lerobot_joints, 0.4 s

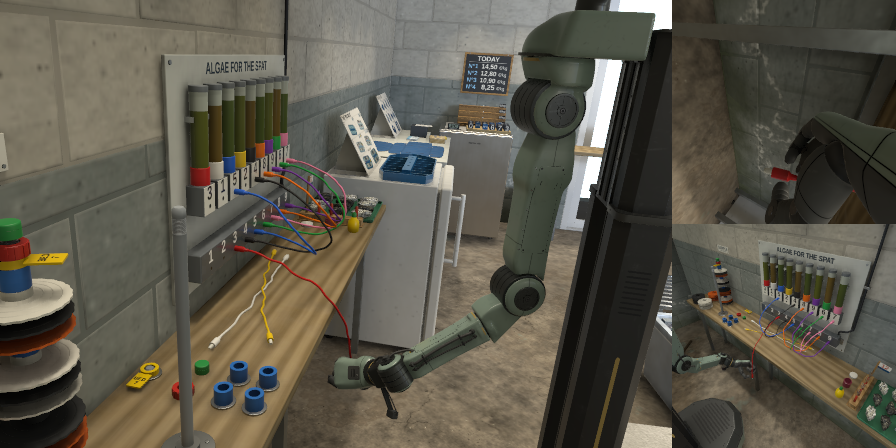R joints -20 -6 63 -75 -56 36, 446 -85 532, 2 -85 -52, 99 9 -12, 17, tips 22 31 129, 23 82 130, 8 53 89, -13 48 80. Torso joints 593. Camera 252 1183 1400, 20 -93 -31, -97 -23 5
{"j1.pos": -20.1, "j2.pos": -6.1, "j3.pos": 63.2, "j4.pos": -74.7, "j5.pos": -55.6, "j6.pos": 36.1, "grip.pos": 15, "thumb_x.pos": 22.2, "thumb_y.pos": 30.8, "thumb_z.pos": 129.0, "index_x.pos": 22.8, "index_y.pos": 81.8, "index_z.pos": 130.2, "middle_x.pos": 8.1, "middle_y.pos": 52.5, "middle_z.pos": 89.5, "ring_x.pos": -13.4, "ring_y.pos": 48.4, "ring_z.pos": 79.6, "t1.pos": 592.6}

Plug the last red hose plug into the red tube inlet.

{"j1.pos": -19.6, "j2.pos": -6.2, "j3.pos": 63.3, "j4.pos": -74.9, "j5.pos": -55.2, "j6.pos": 36.0, "grip.pos": 15, "thumb_x.pos": 22.2, "thumb_y.pos": 30.7, "thumb_z.pos": 129.0, "index_x.pos": 23.3, "index_y.pos": 81.6, "index_z.pos": 130.1, "middle_x.pos": 8.1, "middle_y.pos": 52.5, "middle_z.pos": 89.0, "ring_x.pos": -13.3, "ring_y.pos": 48.4, "ring_z.pos": 79.7, "t1.pos": 592.6}
